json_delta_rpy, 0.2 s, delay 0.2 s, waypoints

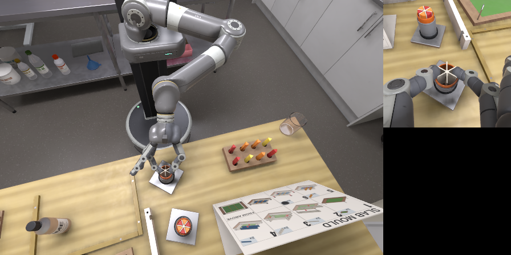R 669 -24 106, 75 -19 -64, -24 -97 1, 22, tips 0 -25 175, 30 108 170, 0 20 177, -30 95 176. Camera 856 -19 770, -44 18 -88, 25 97 7

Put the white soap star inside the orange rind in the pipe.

{"arm": {"position": {"x": 0.5, "y": -0.4, "z": 1.0}, "grip": 0.17, "thumb": {"thumb_x": 0.0, "thumb_y": -3.0, "thumb_z": 0.1}, "index": {"index_x": 0.0, "index_y": 0.2, "index_z": -0.4}, "middle": {"middle_x": 0.0, "middle_y": 2.3, "middle_z": 0.3}, "ring": {"ring_x": 0.0, "ring_y": 0.0, "ring_z": 1.0}}}
